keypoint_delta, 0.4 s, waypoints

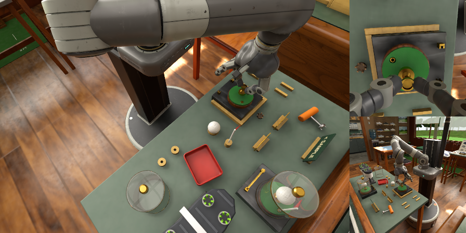R 192 533 398, -5 100 6, -59 -8 80, 13, tips 0 -20 175, 30 98 176, 0 17 178, -30 95 176. Base. Camera 1501, -7 88 48, 100 8 0

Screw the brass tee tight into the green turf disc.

R503508504488498505503500485t500514494i500500500m500477490r500500500
